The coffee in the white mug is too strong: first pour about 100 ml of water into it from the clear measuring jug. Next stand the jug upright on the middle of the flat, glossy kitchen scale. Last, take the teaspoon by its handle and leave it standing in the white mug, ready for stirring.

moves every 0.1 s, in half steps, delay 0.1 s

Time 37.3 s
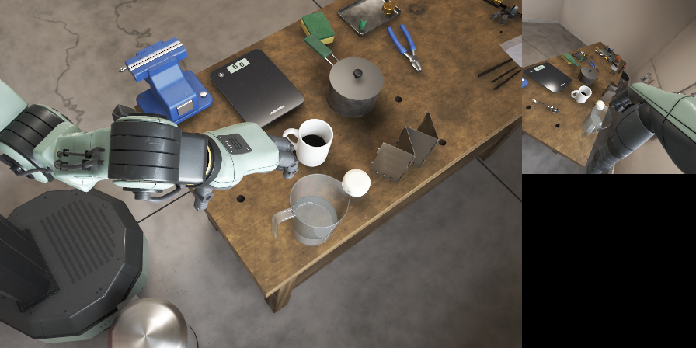C563 R497663331500600500582500558115t519487648i527625649m505626650r484626645e420660345

hold
Rt500498500i500503499m500501500
Rt500490496i500512494m500507496r500503498
Rt499481490i500520488m500512492r500512493
Rt502475483i500524482m500521485r500523485
Rt501478483i500520482m500520484r500524482
R500500500t501487487i500512487r500514487
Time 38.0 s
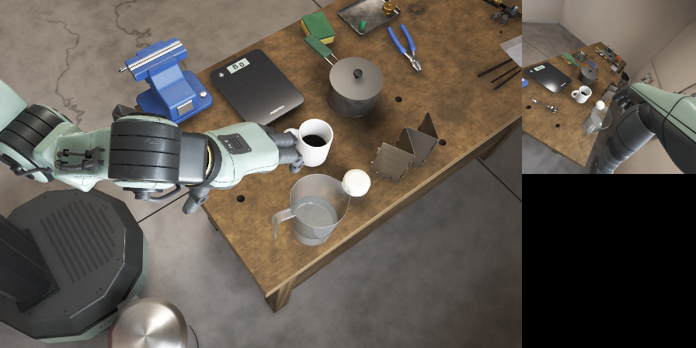C563 R497663332500600500582500558115t520465635i527647636m505642639r484643635e420660345

Rt497495494m500510491r500507493
Rt499498498r500505495
Rt499500500i500499500m500501499r500502499
R500502500503504499500t501504503i500496504m500494506r500496504
R500508500507508499500t501507507i500493507m500490509r500491509
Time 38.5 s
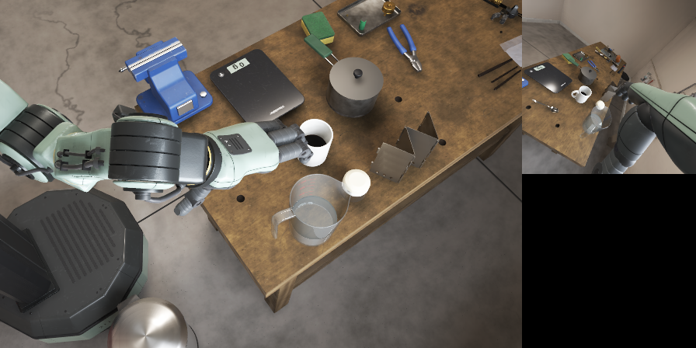C563 R498663332500600500582500557115t519456626i527654627m505654628r484655624e420660345

R501516498513514498500t500511510i500490510m500489510r500489510
R504522497516518495500t500511508i500489509m500495504r500495505
R504526497520524492500t500505503i500495504m500495504r500495504
R504532497524528492500t500501501i500496503r500497502
R502538496529532492500t500499500
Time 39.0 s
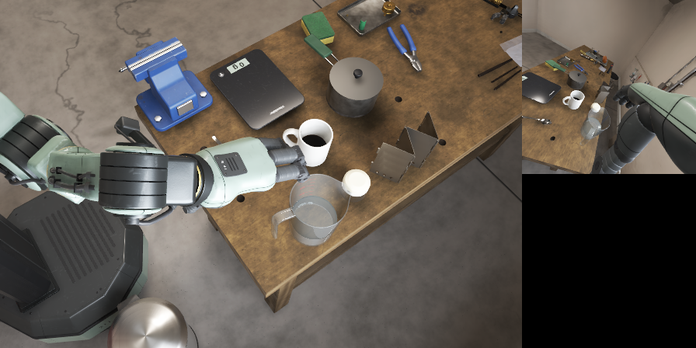C563 R499668332506599515591489541115t520469636i527642638m505643639r484644635e415667345

R503542495530536491500t500501501
R505544496532536490500t500502501
R504542497532536490500t500503501
R503544499531538492500t500501501i500498501m500499501
R503544499531538492500t500505502i500496502m500497501
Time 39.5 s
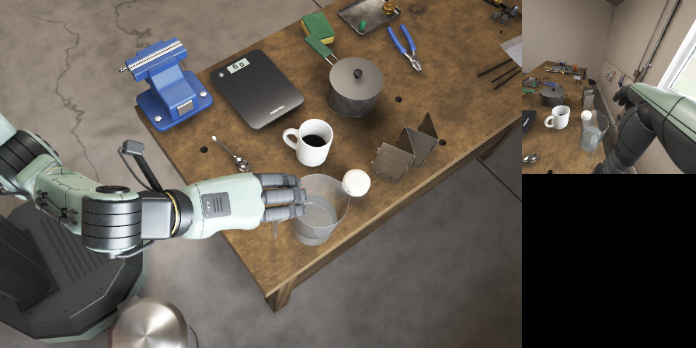C563 R501680331523589539597474502115t520471638i527640639m505641640r484642636e403682347

R503544499531536492500t500501500i500501500m501500500
R503544499530536491500i500502499m500501499
R503546499530536491500i500502499
R504546502532536490500m500501500
R504544502532538490500
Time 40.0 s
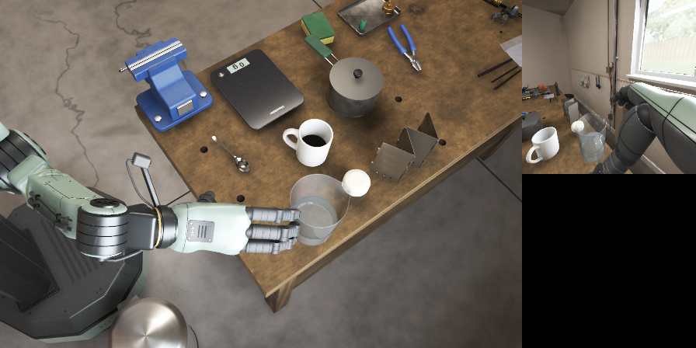C563 R503691331546572552588473460115t520472638i527640640m505641640r484642636e389697357

R504546502530538491500
R504546502530536491500
R503546504531536492500
R504544505531536492500
R506544505530536491500
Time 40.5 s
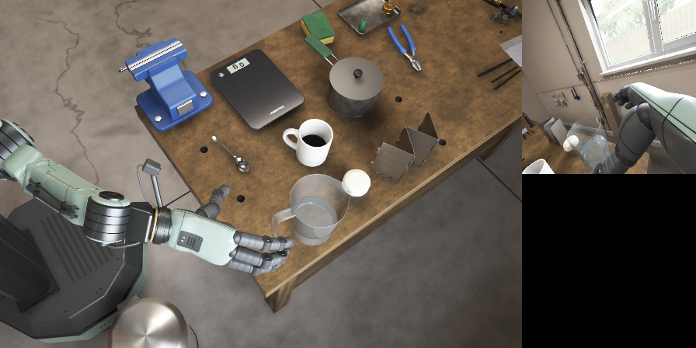C563 R505704332572549549562486423115t520472638i527640640m505641640r484642636e375708372

R510552507527534491500
R519560512526530493500
R528562515518522496500
R536562517507512499500
R533554515
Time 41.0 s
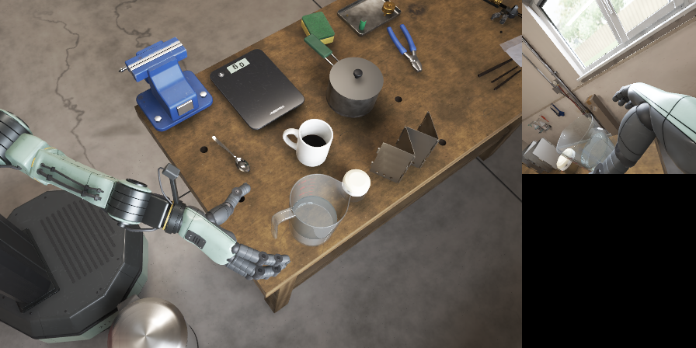C563 R510718334585536539542500409115t520472638i527640640m505641640r484642636e372711378

R524538510500500500500
R512522506
hold
hold
R500500500
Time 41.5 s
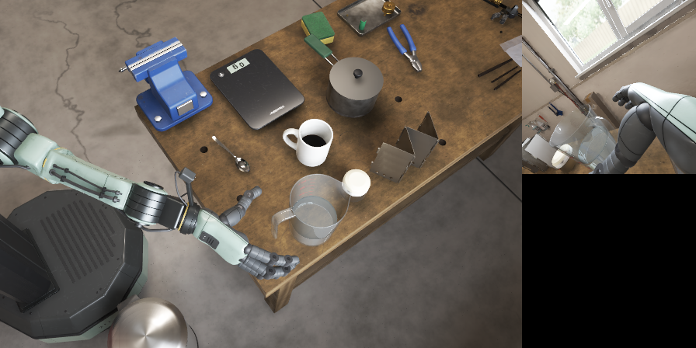C563 R515725336585536539542500409115t520472638i527640640m505641640r484642636e375710378

Ri500499500m500499500r500499500
R510504503t500503503i500496503m500496503r500496503
R520510508t500507505i500495504m500495504r500494504
R534516513t500504503m500495503
R542524515t500503502i500494504m500494504r500495503
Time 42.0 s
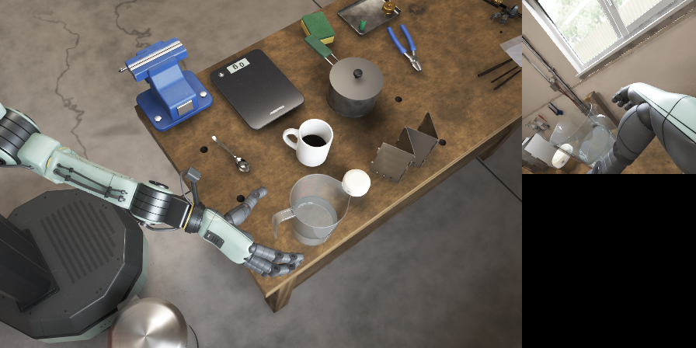C563 R519727338585536539542500409115t520477642i527636643m505637644r484636639e378708378

R543522518t500501500i500494503m500494503r500495503
R539518516r500496503
R533512515t500502501i500498501
R528510512t500503502
R524506510t500502500i500499500
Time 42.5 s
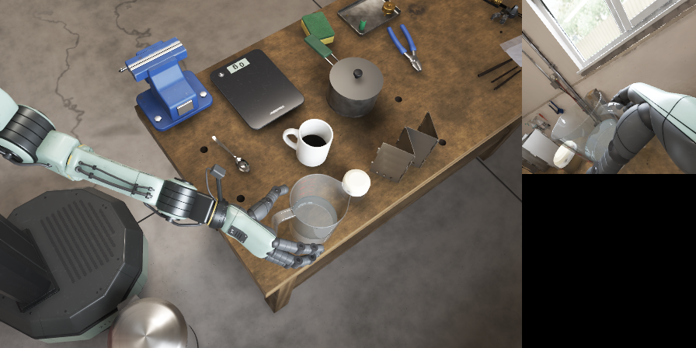C563 R529732342585536539542500409115t519479643i527630646m506631647r484632643e386705377

R522504509t500511503i500493502m500496501
R514502507t500501500i500499500m500501500
R505502503t500507502i500497501m500499500
Rt500512503i500494502m500497500
Rt500518504i500490503m500495501
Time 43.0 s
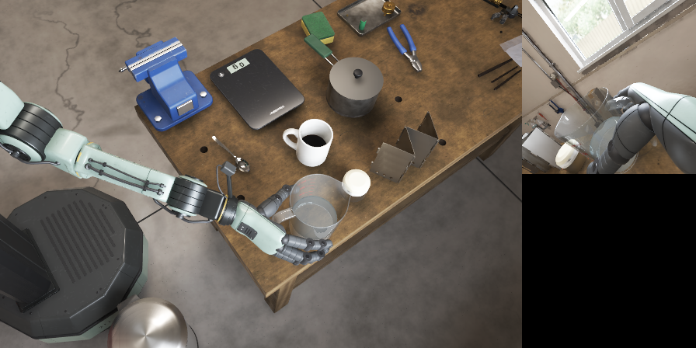C563 R533733344585536539542500409115t519487645i527626647m506630647r484631643e390703377

Rt500512503i500494502r500497501
Rt500488497i500507499m500501501r500496502
Ri500507499m500500502r500495502
Rm500499502r500496502
Rm500497502r500496501
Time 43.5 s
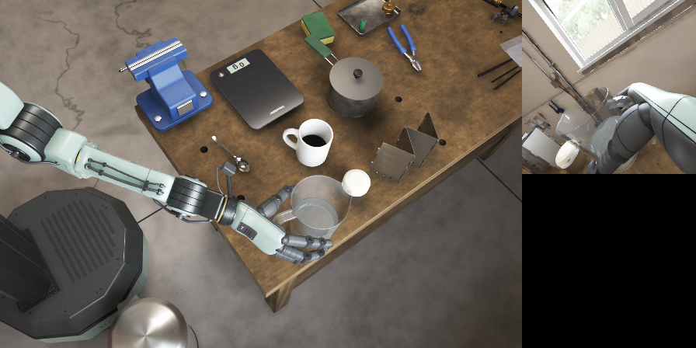C563 R533733344585536539542500409115t519484645i527627648m506627649r484627645e390703377

Rt500498499m500496500r500496500
Rm500495500r500495500
Rt500498500r500495500
Rt500498500m500495500r500495500
Rm500495500r500495500
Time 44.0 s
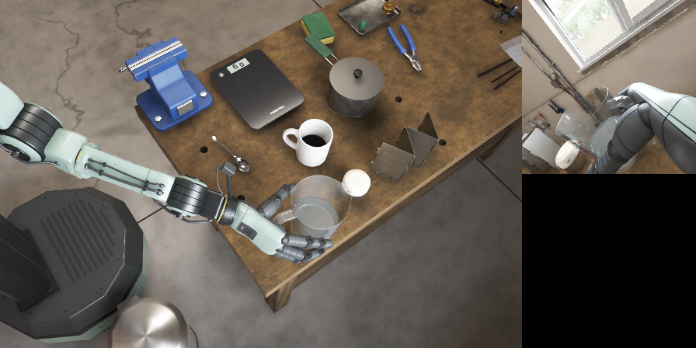C563 R533733344585536539542500409115t519480644i527627648m506620650r484620645e390703377

Rm500495500r500495500
Rm500495500r500495500
Rt500504501i500498501m500499500r500501500
Rt500519505i500490503m500495500r500502500
Rt501533506i500481505m500491500
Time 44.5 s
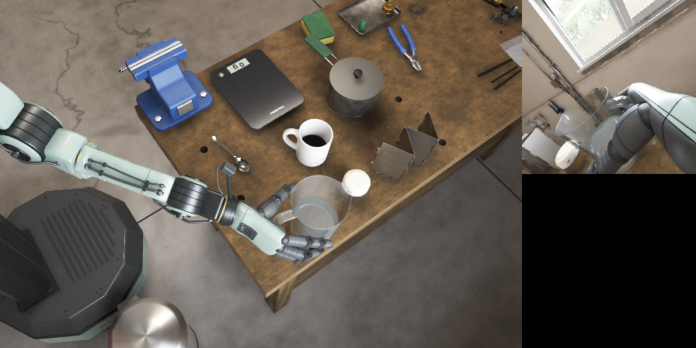C563 R533733343585536539542500409115t519485645i527624650m506616650r484616645e390703377

Rt501540504i500478504m500488500
Rt501533502
Rt501535503i500481503m500489500r500497500
hold
Rt501537502i499483502m500491499
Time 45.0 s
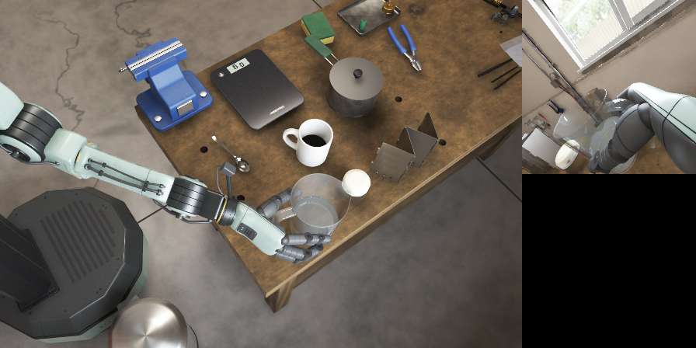C563 R533733343585536539542500409101t519492648i527616652m506610650r484615645e390703377

hold
hold
R502488501
R502468501
R495446504
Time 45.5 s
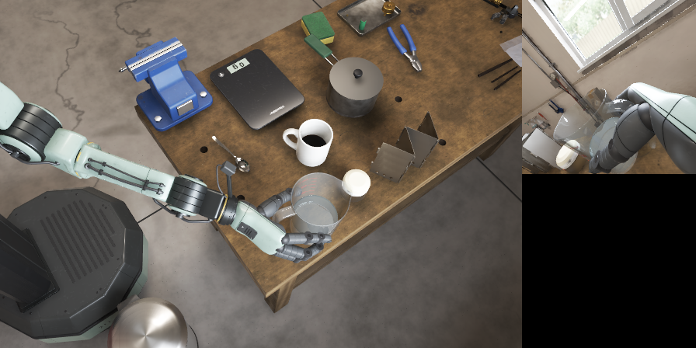C563 R533731344585536539542500409102t517493648i526616652m505610650r484613645e390703377

R486432509499498502500t506537502
R468438522496496507500
R450454539494492512500
R439470552493490514500
R435478556492488516500t507537502
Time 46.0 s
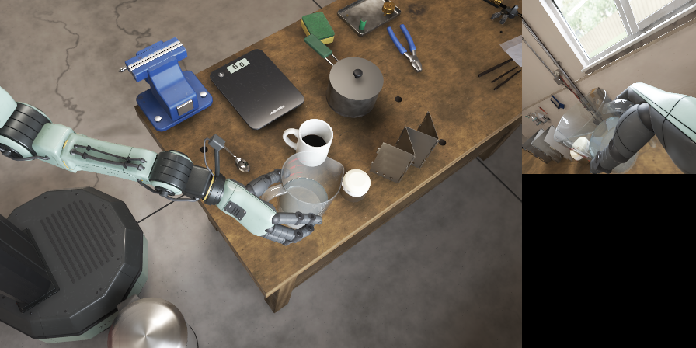C563 R523717352579546541546500411102t517493648i526616652m505610650r484613645e381708381

R434482558491488518500
R436484559491488518500
R446486555489488521500
R458490550488490523500
R477496544488492523500
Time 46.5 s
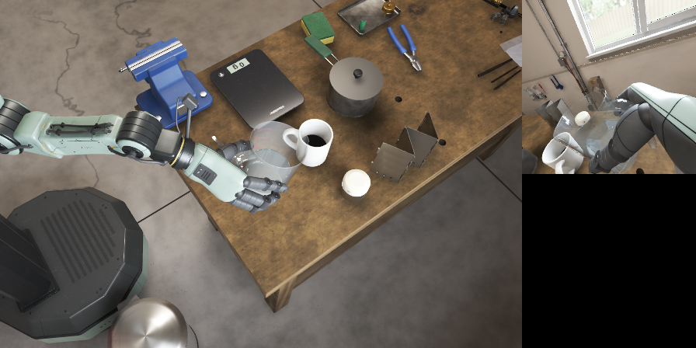C563 R506715366565564541553501415102t519492648i526616652m505610650r484613645e372712387

R495500536487494525500
R511502526487494525500
R518504521488496523500
R522506518488498523500
R523504516488500523500
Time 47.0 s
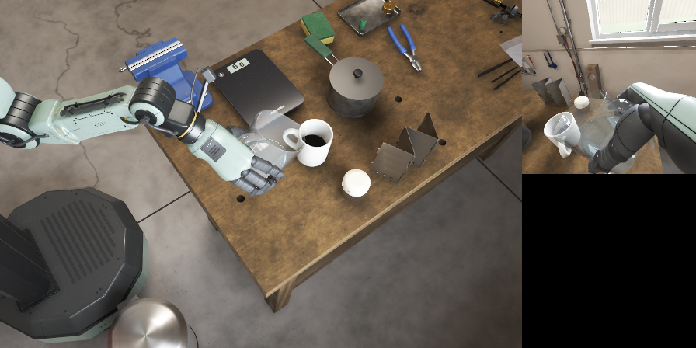C563 R507717373549580535555503417102t519492648i526616652m505610650r484613645e380709388

R520502513488500519500
R515500510491498513500
R508498506496498507500
R502496501499500502500
hold
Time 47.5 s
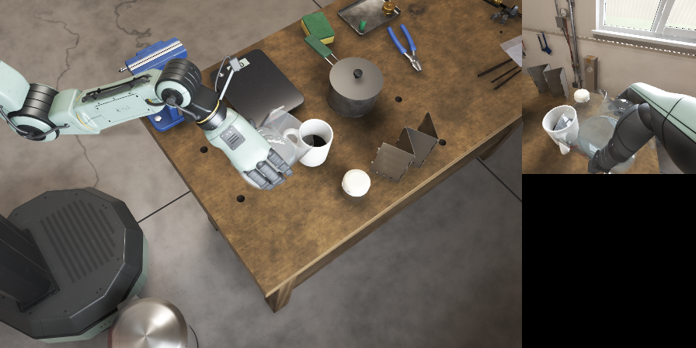C563 R511719375537588528555503417102t520492648i526616652m505610650r484613645e391704389

hold
Rt503537502m500492500
hold
hold
R504492502496500507500
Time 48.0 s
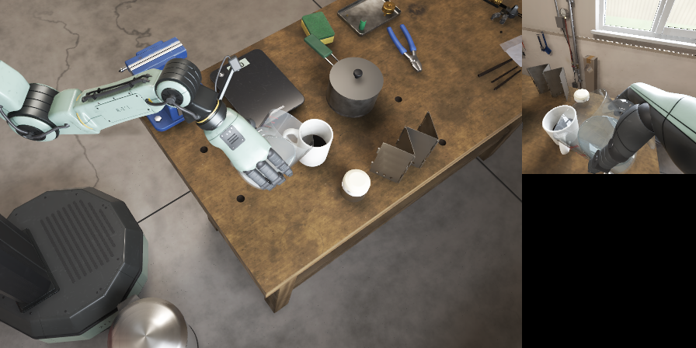C563 R511719375538588528555503417102t520492648i526616652m505610650r484613645e391704390

R508488506494500512500
R511484508491500513500
R513484509490500515500
R514484507491500518500
R511484508492500516500t502536502
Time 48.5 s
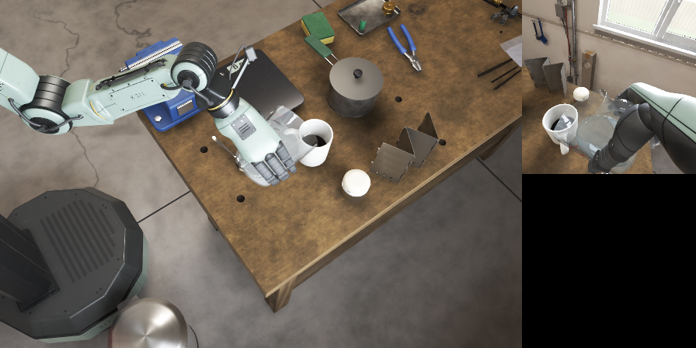C563 R514717377526594522555504416102t519492648i526616652m505610650r484613645e399699391

R508484506491500513500
R506486505492500511500
R506486505494500511500
R504486505494500511500
R504488502494500511500
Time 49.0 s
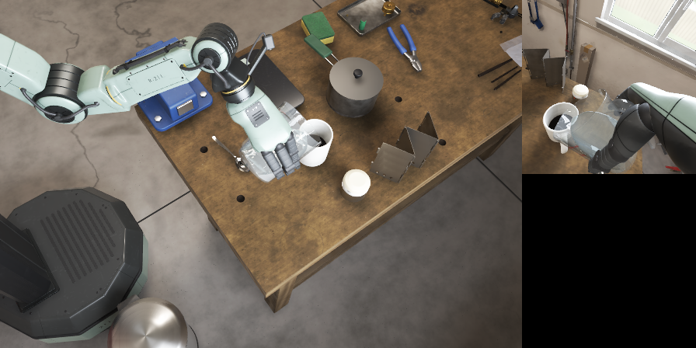C563 R516714378514598514554505416102t519492648i526616652m505610650r484613645e409692394

R504488502495500509500
R504488502494500508500
R504488502494500508500
R503488504495500509500
R503490504495500509500
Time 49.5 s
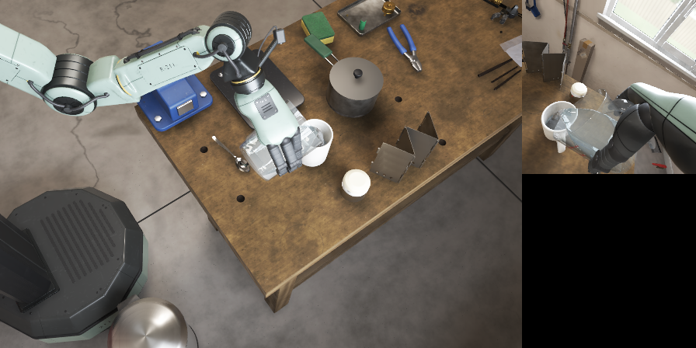C563 R517712379506599509553505416102t519492648i526616652m505610650r484613645e413688395

hold
hold
hold
hold
hold
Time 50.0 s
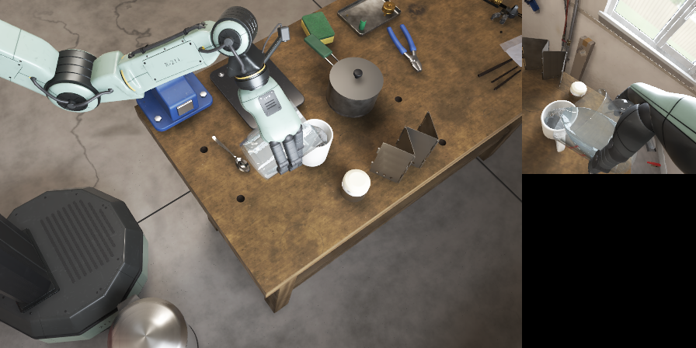C563 R517711379503600508553505416102t519492648i526616652m505610650r484613645e415686396

hold
hold
hold
Rt501536502i501484503
hold
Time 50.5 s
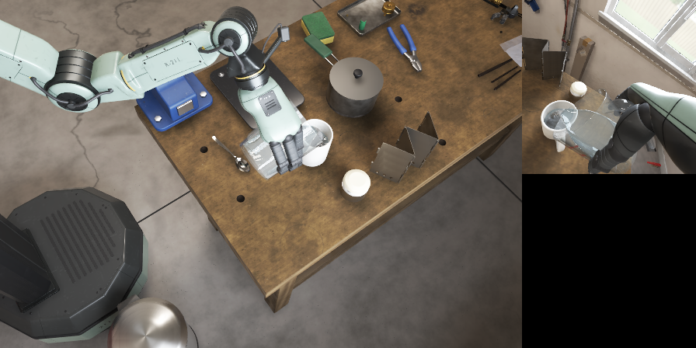C563 R517711379503600508553505416102t519492648i526616652m505610650r484613645e415686396

hold
hold
R495504497505500491500
R488510494511500483500
R482514491513500480500
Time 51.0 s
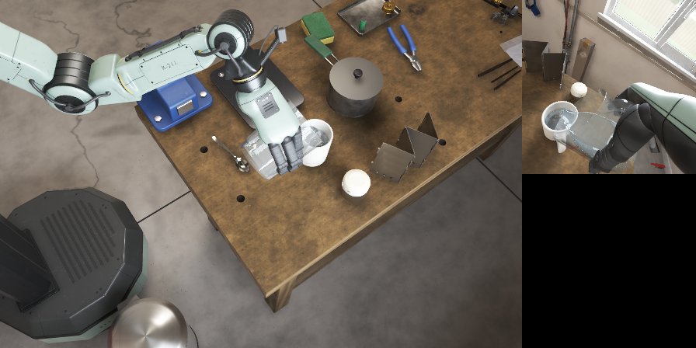C563 R517712379508599510554505416101t519493648i527615652m506610650r484613645e414687395

R484512492514500478500
R482514491515500476500
R480510490515500476500
R474502484516500474500
R467494481517500473500
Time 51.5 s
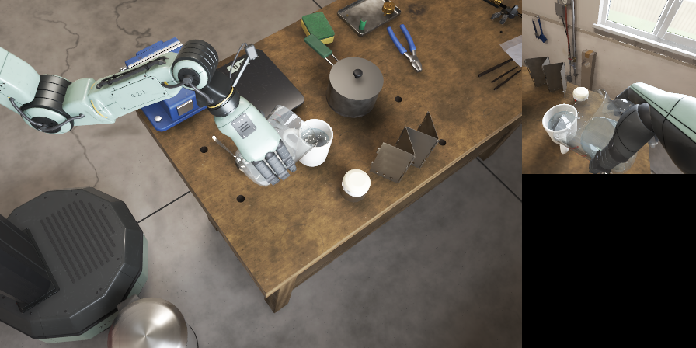C563 R512716376532591525555504417101t518493648i527615652m506610650r484613645e396701390

R464492479517500473500t504536502i499485502m500491500
R465492480517500473500
R468492488517500471500
R471494496517500471500
R474500511518498473500
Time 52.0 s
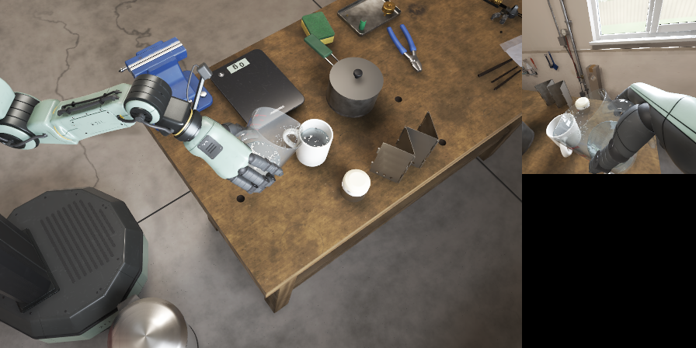C563 R504713372555574539556502417102t518492648i527616652m505610650r484613645e376710388

R479504532518494473500
R485506551518494473500
R489510569518492473500
R494512580517490475500t505536502
R497514584516490479500
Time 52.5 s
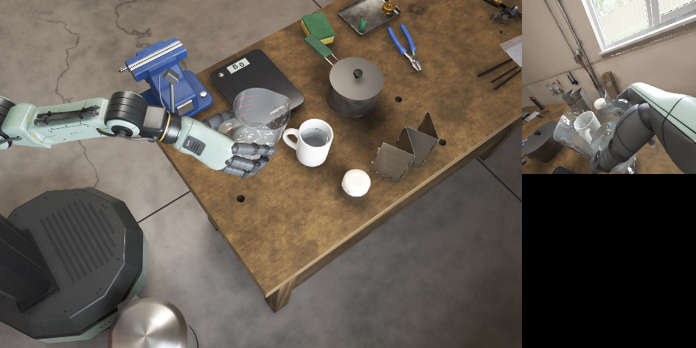C563 R501715389567551554562501422102t518492648i527616652m505610650r484613645e360715391

R500514583514492482500
R504512583510492485500
R507510582508492489500
R508508581506492492500
R510508580505492496500
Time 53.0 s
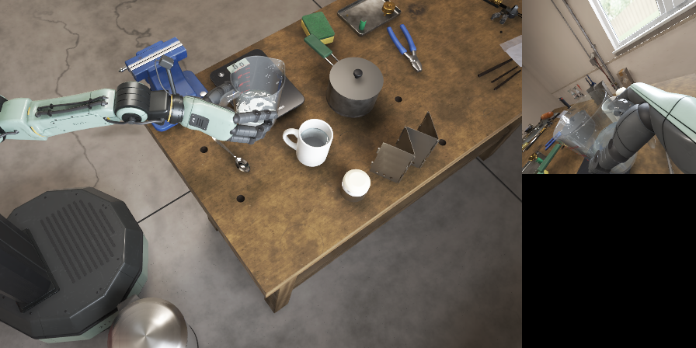C563 R502718410568537563567500426102t519492648i526616652m505610650r484613645e356715394

R511508578503492499500
R510508575500492500500
R510508571500492500500
R508504554500494500500
R506500537500496500500
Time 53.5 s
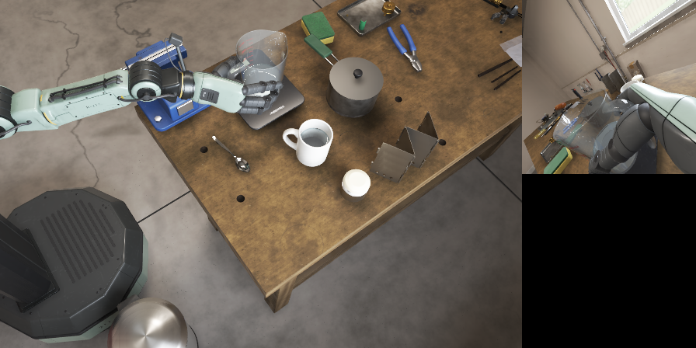C563 R505721432564536568573500431102t519492648i526616652m505610650r484613645e361714398

R501500519
hold
hold
hold
hold
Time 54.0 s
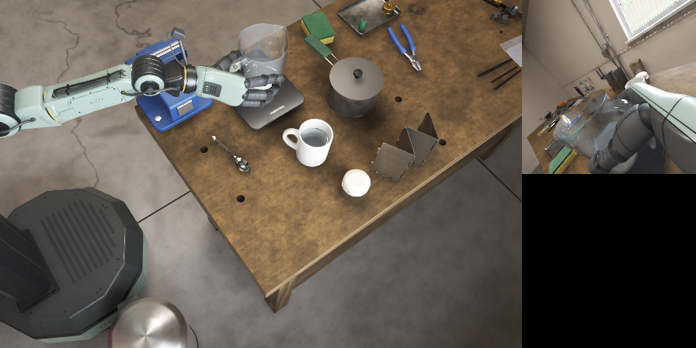C563 R506721435563536568573500432102t519492648i526616652m505610650r484613645e362714398

R498514499
R498528499
R498530499
R500520500
R498514499
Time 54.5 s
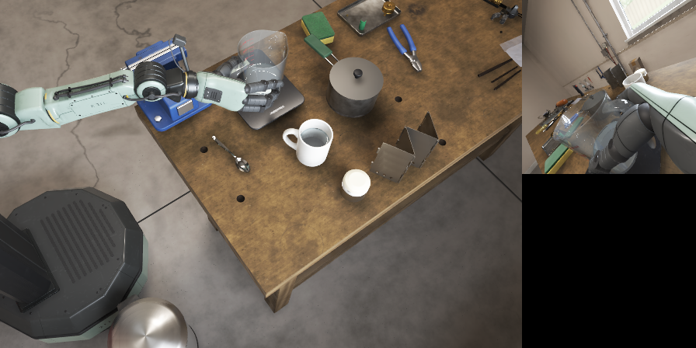C563 R506727435563536568573500432102t519492648i526616652m505610650r484613645e362714398

R498510499
hold
hold
hold
R500498500
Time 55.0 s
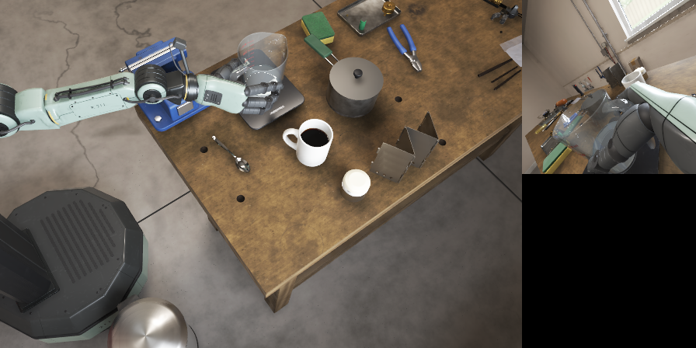C563 R506728435563536568573500432102t520492648i527616652m506610650r484613645e362714398

hold
hold
hold
hold
hold
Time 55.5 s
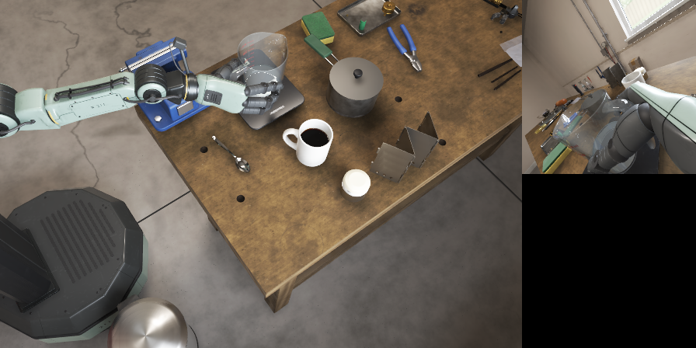C563 R506728435563536568573500432102t520492648i527616652m506610650r484613645e362714398

hold
hold
Rt502534502i499486502m500492500
R500500500t501516502i500493501m500496500
Rt501500500i500501500m501500500
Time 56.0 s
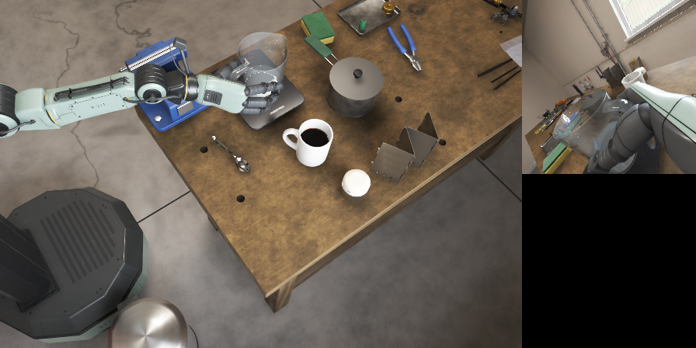C563 R506728435563536568573500432102t520492648i526616652m505610650r484613645e362714398

Rt500499500m500501500r500501500
hold
Rt500500501i500502500m500501500r500502500
Ri500502499m500502500r500503500
Rt501497499i500508497m500507500r500506500
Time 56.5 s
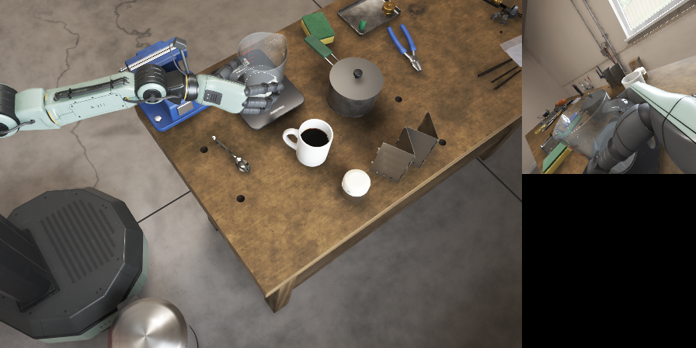C563 R506728435564536568573500432107t520489648i527617651m506612650r484615645e362714398

Rt500494498i501517493m500513500r500512499
Rt500489495i501522488m500518496r500515497
Rt500489494i501519490
Rt500495497i500510494
Rt500502500i500499500r500502499
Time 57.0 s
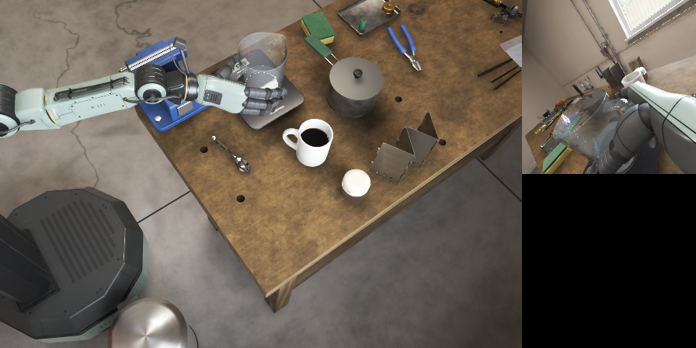C563 R506728435563536568573500432115t520478643i528638641m506630647r484631643e362714398

R493498492i500495503
R481496481i500494503
R468488470i500496502
R464476461i500497502
R464458461
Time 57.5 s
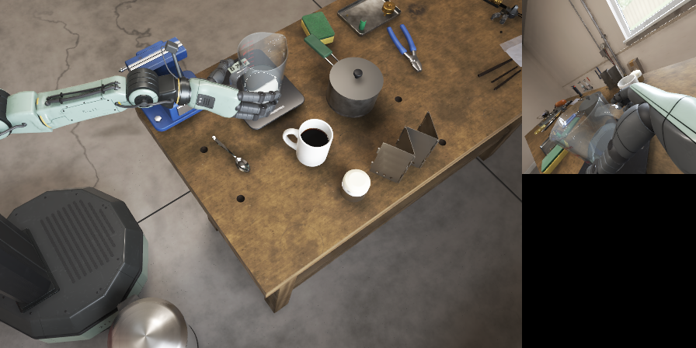C563 R500725428563536568573500432115t520481644i527633645m506632647r484632642e355715396

R468438465
R474434473
R478438477
R484450483
R489464487
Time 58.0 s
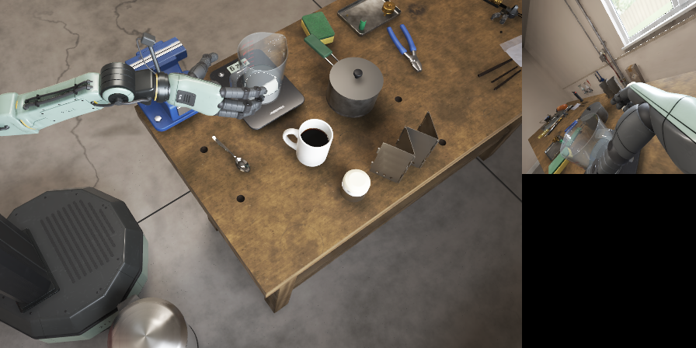C563 R493710421563536568573500432115t520481644i527632646m506632647r484632642e350716395

R495478493
hold
hold
hold
Ri499499500m500498500
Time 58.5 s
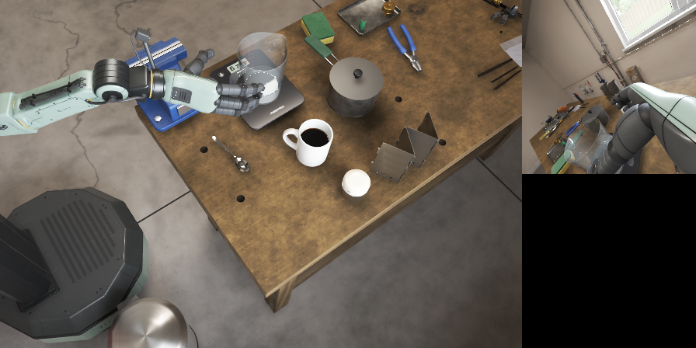C563 R492706420563536568573500432115t520481644i527632646m506632647r484632642e350716394

Rt499501501i497498501m499476500r500489502
Rt500504503i495496502m500441483r499456497
Rt500506503i494495502m502429456r501424468
Rt500506503i495495502m503449450r503431440
Rt500503501
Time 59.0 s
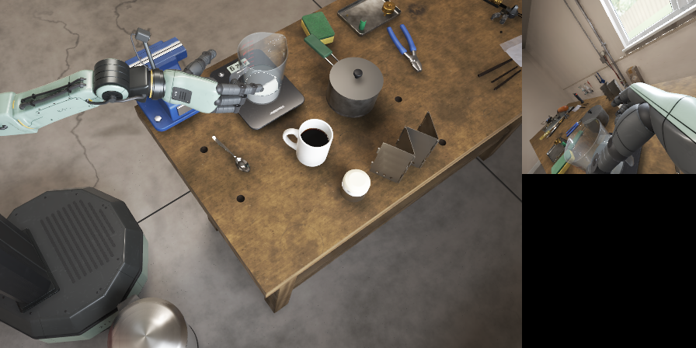C563 R492706420563536568573500432091t520485647i521627647m506563618r485568626e350716394

hold
Rm500498492r501499492
Rt500502501m500499494r500501495
R498500499497498501500t500509501i500496501r500501496
R497500496491492500500t500512501i500493501
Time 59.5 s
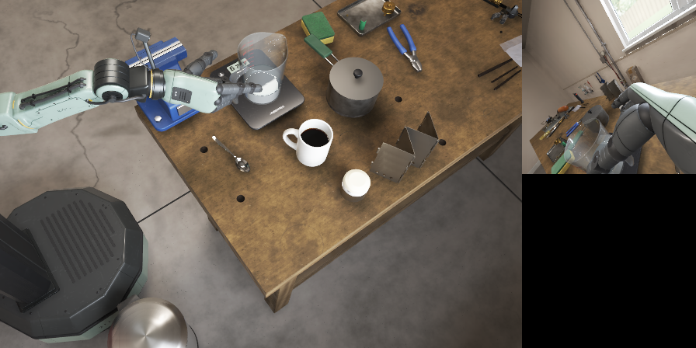C563 R492706420563536568573500432082t519488648i520625648m508552590r487548582e350716394

R499500493485488499500t500512500i500491501
R498502490480484499500t500508500i500490500
R497504489475480500500t500506500i500490500
R498504487472478501500i500490500
R498502487472476501500t500501498i500490499
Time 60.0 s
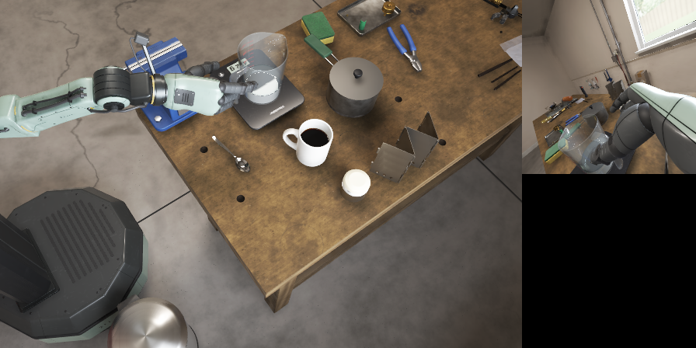C563 R490708417552551569584487447057t520504649i520608650m508552590r487548580e354716394

R498502487472476501500t500504500i500489493
R498504487470476500500t500507500i501489488
R497504489470476500500t500509496i502490484
R496504491472476501500t500511489i502491488
R497502489472476501500t501511484i501491493
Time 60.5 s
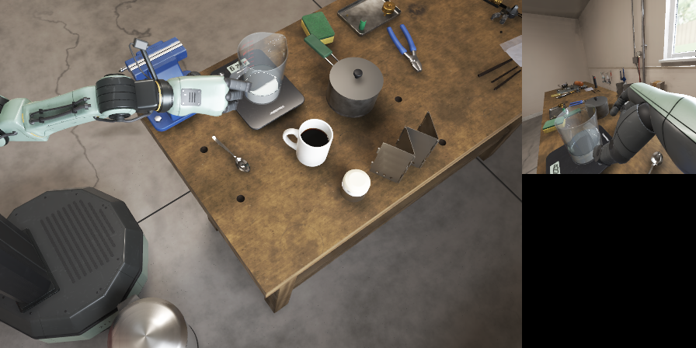C563 R489709414537568563593477470041t520512647i521591635m508552590r487548580e360715392

R498502490470476500500t502509484i501491498
R498504490470478500500t502509490i501494499
R497504489472478501500t501509495i501496499
R496504491472476501500t500506500i500499500
R496504491470476500500t500501501i501494498m500500498r500500498
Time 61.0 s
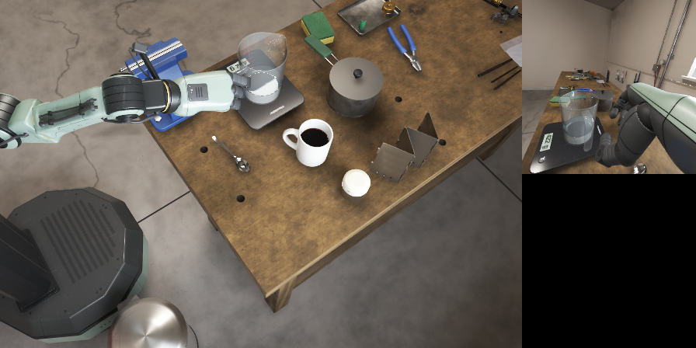C563 R488711410525584549596472499020t522528629i523581630m508552590r487548580e368713390

R496504491470476500500t500499499i500499500m500501500r500500499
R496510491471476503500t500503499
R496518491472478501500t500505498i500498500m500500501
R496528491472478501500t501511496i502490496m500500497r500500497
R494536490470476500500t500501500i500501500m500500501r500500501
